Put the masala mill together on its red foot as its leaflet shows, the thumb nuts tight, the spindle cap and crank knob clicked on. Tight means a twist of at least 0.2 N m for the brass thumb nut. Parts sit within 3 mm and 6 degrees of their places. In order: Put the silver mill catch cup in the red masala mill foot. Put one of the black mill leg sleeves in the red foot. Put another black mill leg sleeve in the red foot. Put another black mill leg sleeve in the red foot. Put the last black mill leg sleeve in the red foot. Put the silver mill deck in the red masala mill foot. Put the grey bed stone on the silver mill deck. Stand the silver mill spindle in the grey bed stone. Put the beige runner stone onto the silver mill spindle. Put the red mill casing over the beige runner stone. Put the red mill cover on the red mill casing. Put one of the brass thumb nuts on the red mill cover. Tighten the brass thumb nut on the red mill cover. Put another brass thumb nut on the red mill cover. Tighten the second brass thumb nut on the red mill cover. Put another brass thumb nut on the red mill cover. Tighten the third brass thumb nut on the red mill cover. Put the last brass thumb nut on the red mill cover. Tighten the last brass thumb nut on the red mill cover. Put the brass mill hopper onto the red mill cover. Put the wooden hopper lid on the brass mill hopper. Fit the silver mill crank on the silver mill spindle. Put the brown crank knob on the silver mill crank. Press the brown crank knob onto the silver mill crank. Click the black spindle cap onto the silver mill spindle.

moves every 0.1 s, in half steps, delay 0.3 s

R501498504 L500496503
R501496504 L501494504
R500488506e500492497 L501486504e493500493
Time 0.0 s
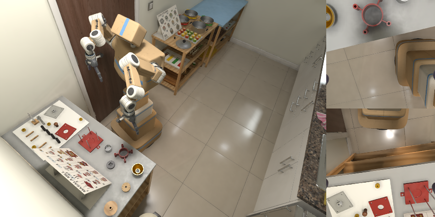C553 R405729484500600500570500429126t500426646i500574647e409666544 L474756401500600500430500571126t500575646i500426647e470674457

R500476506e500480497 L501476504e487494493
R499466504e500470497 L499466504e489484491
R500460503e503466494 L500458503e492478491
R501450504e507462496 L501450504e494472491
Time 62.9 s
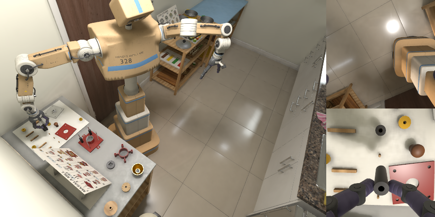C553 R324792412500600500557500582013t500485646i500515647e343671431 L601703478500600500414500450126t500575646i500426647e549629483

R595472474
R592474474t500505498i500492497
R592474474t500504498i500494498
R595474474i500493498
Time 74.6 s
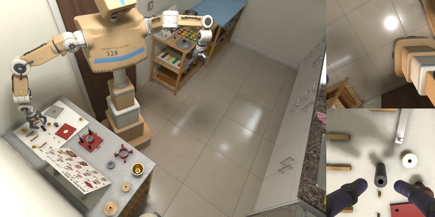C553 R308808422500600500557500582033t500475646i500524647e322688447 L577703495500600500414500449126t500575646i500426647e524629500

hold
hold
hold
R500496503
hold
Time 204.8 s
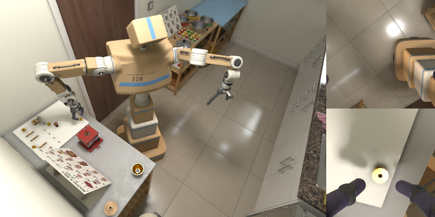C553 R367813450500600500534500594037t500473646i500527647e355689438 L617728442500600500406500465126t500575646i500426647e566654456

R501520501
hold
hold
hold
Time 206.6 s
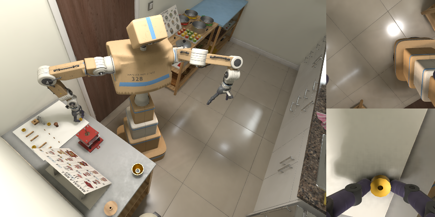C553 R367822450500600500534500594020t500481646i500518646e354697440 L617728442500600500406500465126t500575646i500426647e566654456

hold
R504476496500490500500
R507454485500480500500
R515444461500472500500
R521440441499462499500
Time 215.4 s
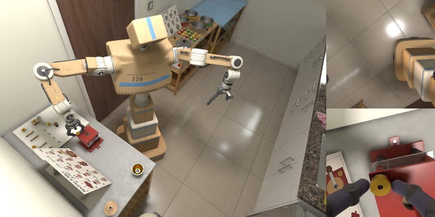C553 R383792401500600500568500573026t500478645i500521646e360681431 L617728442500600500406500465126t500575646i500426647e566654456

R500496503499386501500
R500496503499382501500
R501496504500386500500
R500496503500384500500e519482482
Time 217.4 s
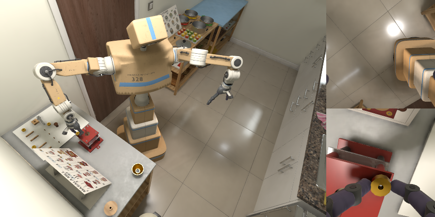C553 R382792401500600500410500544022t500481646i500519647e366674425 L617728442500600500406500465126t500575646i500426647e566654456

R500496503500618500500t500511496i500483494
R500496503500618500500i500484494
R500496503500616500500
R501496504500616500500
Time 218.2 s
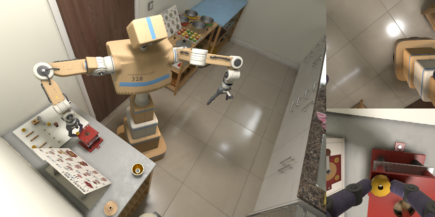C553 R382792401500600500560500580019t500482645i500517646e360681431 L617728442500600500406500465126t500575646i500426647e566654456

R500496503500616500500
R500496503500614500500
R501496504500614500500
R501496504500618500500
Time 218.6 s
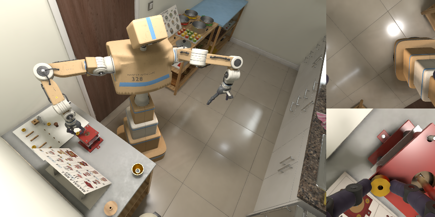C553 R383792401500600500600500505019t500482646i500517646e358684433 L617728442500600500406500465126t500575646i500426647e566654456

R501496504500614500500
R501496504500614500500
R501496504500616500500
R501496504500616500500
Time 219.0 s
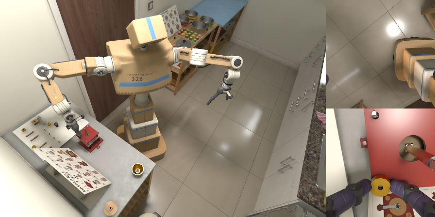C553 R382792401500600500567500426019t500482646i500517646e357687434 L617728442500600500406500465126t500575646i500426647e566654456

R501496504500606500500
R501496504500568500500
hold
R501496504499504501500
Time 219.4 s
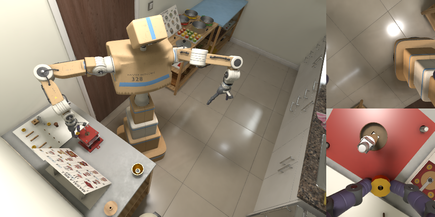C553 R382792401500600501487501401019t500482645i500517646e357688435 L617728442500600500406500465126t500575646i500426647e566654456

hold
hold
R501496504500494500500t500508497i500488496
R501496504500480500500t500503499i500496499
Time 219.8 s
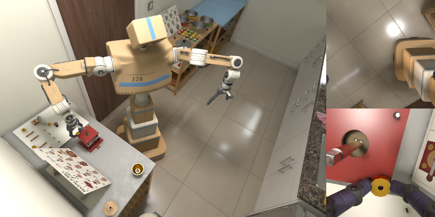C553 R382792401500600500458500409019t500482645i500517646e357689435 L617728442500600500406500465126t500575646i500426647e566654456

R500496503500444500500t500499500i500501500
R500496503500404500500t500497500i500502500e504494493
R500498503500390500500
R500498503500384500500
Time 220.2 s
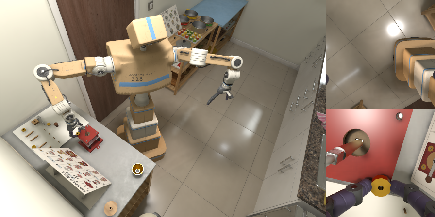C553 R383792401500600500464500407020t500482645i500518647e357689435 L617728442500600500406500465126t500575646i500426647e566654456

R500496503500384500500
R501496504500384500500i500501500
R500496506500386500500
R499496504500386500500
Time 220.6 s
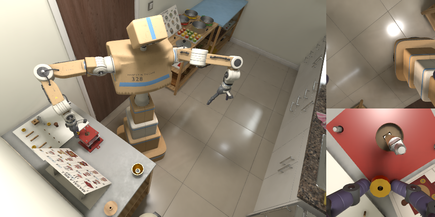C553 R382792401499600500541500409025t500479646i500520647e357687434 L617728442500600500406500465126t500575646i500426647e566654456

R500496503500384500500
R501496504500384500500e506490492
R501496504500382500500t500499501
R500496503500382500500
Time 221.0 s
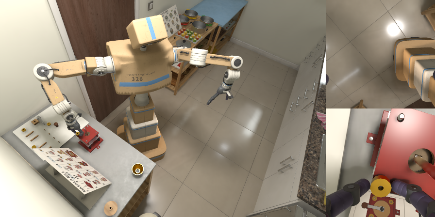C553 R382792401500600500596500473026t500479646i500521647e358685433 L617728442500600500406500465126t500575646i500426647e566654456

R500496503500386500500
R500496503500386500500e510484487
R501496504500384500500
R501496504500386500500
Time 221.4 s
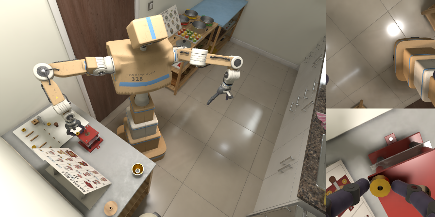C553 R383792401500600500582500557027t500478646i500521647e359683432 L617728442500600500406500465126t500575646i500426647e566654456

R500496503499386499500
R500496503499384499500
R501496504500384500500
R500496503500384500500e519480482
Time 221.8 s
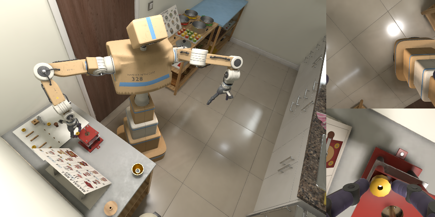C553 R383792401500600500508500600027t500478646i500521647e361679429 L617728442500600500406500465126t500575646i500426647e566654456

R500496503500384500500
R501496504500394500500
R501496504499434499500
R500496503
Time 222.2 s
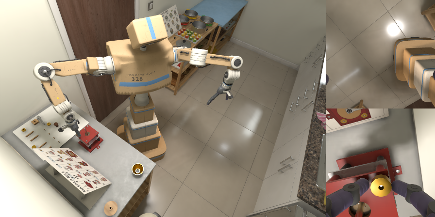C553 R382792401500600500428500570027t500478646i500521647e364676426 L617728442500600500406500465126t500575646i500426647e566654456

R500496503500496500500
hold
hold
R500496503499508501500t500506500i500495500
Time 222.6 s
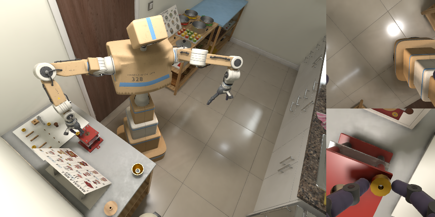C553 R382792401500600500403500525027t500478646i500521647e366673425 L617728442500600500406500465126t500575646i500426647e566654456

R500496503499520501500
R500496503500556500500t500506500i500495500
R500496503500594500500t500503498i500496498
R500498503500612500500t500507497i500490496
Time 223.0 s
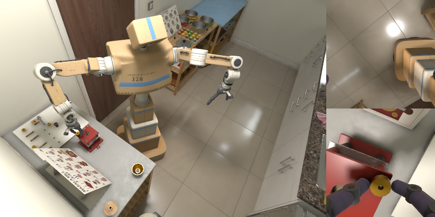C553 R382792401500600500404500527025t500479647i500520647e366673424 L617728442500600500406500465126t500575646i500426647e566654456

R500498503500616500500t500511495i500484493
R501496504499616501500t500512495i500483493e489512511
R501496504499614501500i500484494
R501496504500616500500
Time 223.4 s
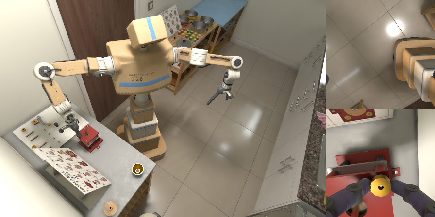C553 R382792401500600500437500578021t500481646i500518647e364676427 L617728442500600500406500465126t500575646i500426647e566654456

R501496504500614500500
R501496504500616500500
R501496504500618500500
R501496504500616500500
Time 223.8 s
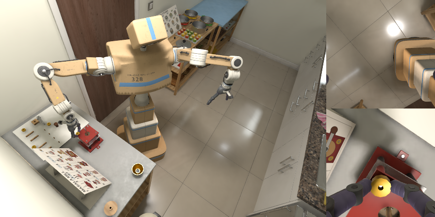C553 R383792401500600500520500598019t500482646i500518646e361680430 L617728442500600500406500465126t500575646i500426647e566654456

R501496504500616500500e494512506
R501496504500614500500
R501496504500616500500
R501496504500616500500
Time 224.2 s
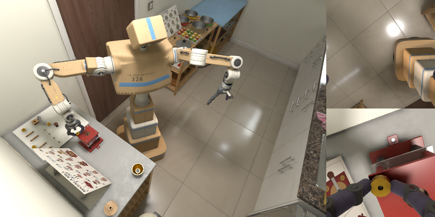C553 R382793401500600500588500547019t500482646i500518646e359683432 L617728442500600500406500465126t500575646i500426647e566654456

R501496504500618500500
R501496504500616500500
R500496503500616500500
R500496503500616500500
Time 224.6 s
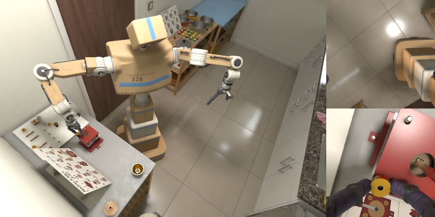C553 R382793401500600500593500463019t500482646i500517646e358686434 L617728442500600500406500465126t500575646i500426647e566654456

R501496504500614500500
R501496504500616500500
R500496503499608501500
R501496504499566501500
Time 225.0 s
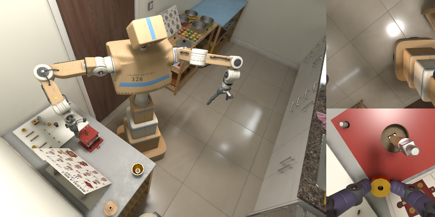C553 R382793401500600501530501405019t500482646i500517646e357688435 L617728442500600500406500465126t500575646i500426647e566654456

R501496504500524500500
hold
hold
hold
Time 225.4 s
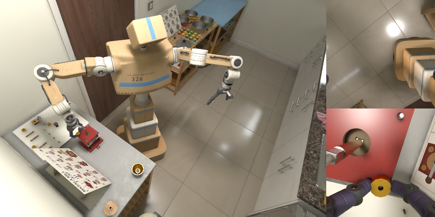C553 R382793401500600500460500409019t500482646i500518646e357689435 L617728442500600500406500465126t500575646i500426647e566654456

hold
R501494504
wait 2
R501494504500494500500t500508497i500488496
R501494504500480500500t500503499i500496499
R501496504500444500500t500499500i500501500
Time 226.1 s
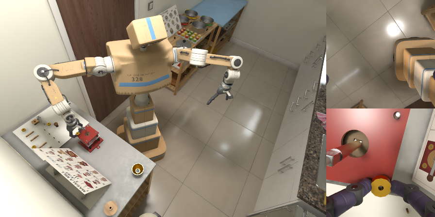C553 R382793401500600501458501409019t500482646i500518646e357689435 L617728442500600500406500465126t500575646i500426647e566654456

R501496504499406499500t500497500i500503500e504490493
R501496504500388500500
R500496503500384500500
R500496503500384500500
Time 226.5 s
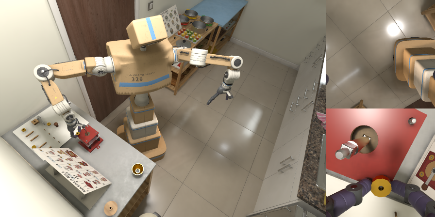C553 R383793401500600501487501401022t500481646i500520647e357689435 L617728442500600500406500465126t500575646i500426647e566654456

R499496504500382500500
R500496506500386500500t500499500
R500496503499382499500
R500496503499382499500
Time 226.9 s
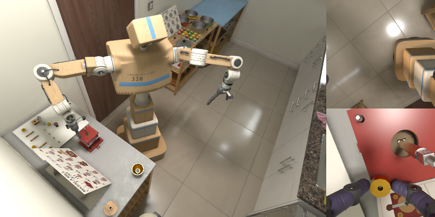C553 R383792401500600500568501426026t500479646i500521647e357687434 L617728442500600500406500465126t500575646i500426647e566654456

R500496503500384500500e507488490
R501496504499384501500
R501496504499384501500
R501496504500386500500
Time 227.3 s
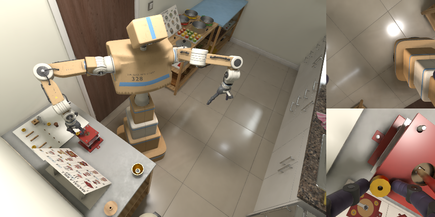C553 R383792401500600500600500505027t500478646i500521647e358685433 L617728442500600500406500465126t500575646i500426647e566654456

R500496503500384500500
R500496503500386500500
R501496504500384500500e513486485
R500496503500386500500
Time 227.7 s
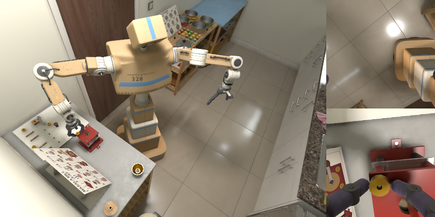C553 R383792401500600500559500581027t500478646i500521647e360682431 L617728442500600500406500465126t500575646i500426647e566654456

R499496504500386500500
R500496503499386499500
R501496504499384499500
R501496504500386500500e519482482
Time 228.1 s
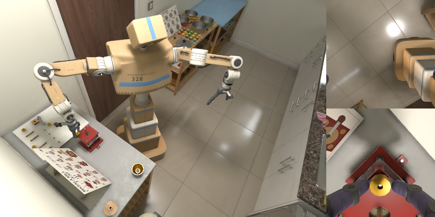C553 R383792401500600500476500597027t500478646i500521647e362678429 L617728442500600500406500465126t500575646i500426647e566654456

R500496503500394500500
R501496501500434500500
hold
R500496503499496499500
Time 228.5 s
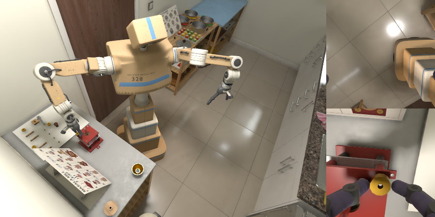C553 R383792402500600501410500543027t500478646i500521647e365675426 L617728442500600500406500465126t500575646i500426647e566654456

hold
hold
R501496504499508501500t500505500i500495500
R501496504499520501500
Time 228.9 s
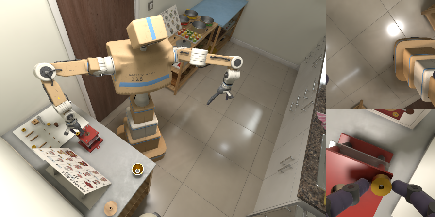C553 R383792401501600500403501525027t500478646i500521647e366674425 L617728442500600500406500465126t500575646i500426647e566654456

R500496503500556500500t500505500i500495500
R500496503500594500500t500501500i500497499
R500498503500612500500t500505498i500491497
R500498503500614500500t500510496i500485494
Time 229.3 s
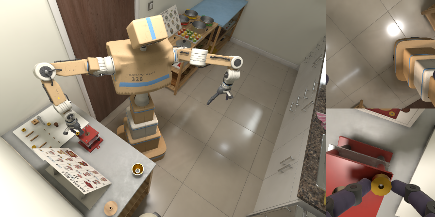C553 R383792402500600500407500537022t500481646i500519647e366674425 L617728442500600500406500465126t500575646i500426647e566654456

R500496503500618500500t500511495i500483493e491518506
R501496504500616500500t500512496
R501496504500614500500
R500496506500616500500i500484494
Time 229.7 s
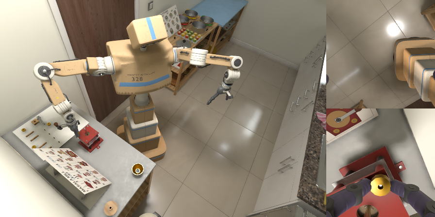C553 R383792401501600500466500594019t500482646i500518646e363677428 L617728442500600500406500465126t500575646i500426647e566654456

R500496506500616500500
R500496506501616501500e494516506
R500496506501616501500
R500496506500614500500
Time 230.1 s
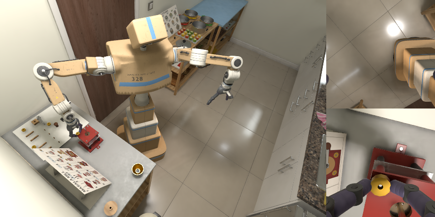C553 R383792401500600499550500586019t500482646i500517646e360681431 L617728442500600500406500465126t500575646i500426647e566654456

R500496506500614500500
R500496506500618500500
R501496507500616500500
R501496507500618500500
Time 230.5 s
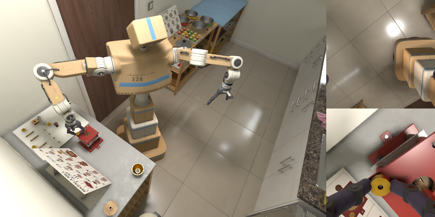C553 R383792401500600500599501516019t500482646i500517646e359684432 L617728442500600500406500465126t500575646i500426647e566654456

R503496506499614499500
R503496506499614499500
R503496506500618500500
R503496506501616499500
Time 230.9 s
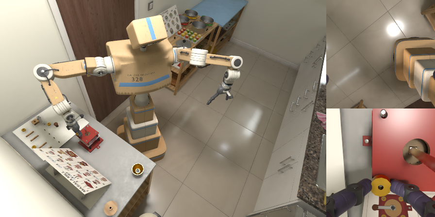C553 R382793401499600500576501435019t500482646i500518646e358686434 L617728442500600500406500465126t500575646i500426647e566654456

R503496506499616499500
R503496503499608499500
R503496503500566500500
R503496503500522500500
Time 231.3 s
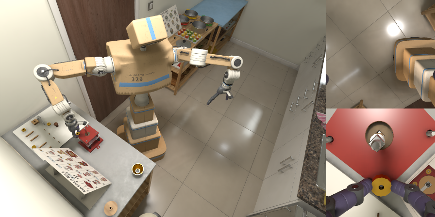C553 R382793401500600501497500400019t500483646i500518647e357688435 L617728442500600500406500465126t500575646i500426647e566654456

hold
hold
R503496503500494500500t500508497i500487496
R503496503500480500500t500503499i500495499
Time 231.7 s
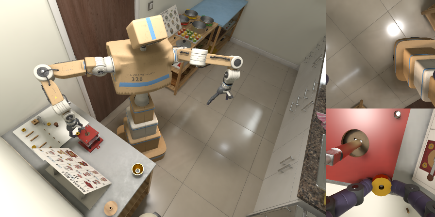C553 R382793402500600501457500410019t500483646i500518647e357689435 L617728442500600500406500465126t500575646i500426647e566654456

R503496503499442499500t500499500i500501500
R503496503499404499500t500497500i500503500e504490493
R501498504500388500500t500497500
R499498504500384500500
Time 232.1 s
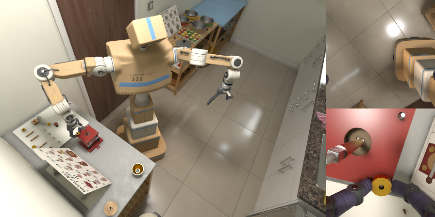C553 R382793402500600501469501405020t500482646i500519647e357689435 L617728442500600500406500465126t500575646i500426647e566654456

R500496503500382500500
R500496503500384500500t500499500
R500496503500386500500
R500496503500384500500t500499500
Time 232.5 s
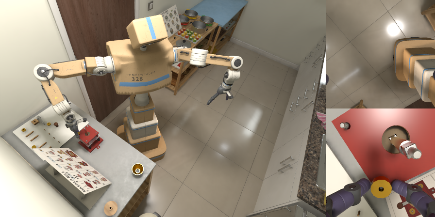C553 R383793402500600500551500414026t500479646i500522647e357687434 L617728442500600500406500465126t500575646i500426647e566654456

R501496504500384500500
R500496506500384500500e507486490
R500496503499382499500
R500496503499382499500
